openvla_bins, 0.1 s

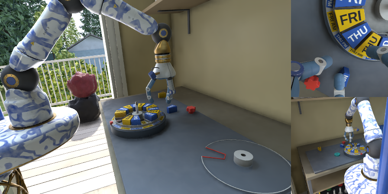R 80 9 696, 9 95 28, -47 -21 86, 48, tips 0 -21 146, 46 27 146, -19 10 146. Base. Camera 318, -10 -95 -29

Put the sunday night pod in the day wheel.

137 127 143 125 101 120 86 128 128 128 128 128 128 128 128 128 128 128 128
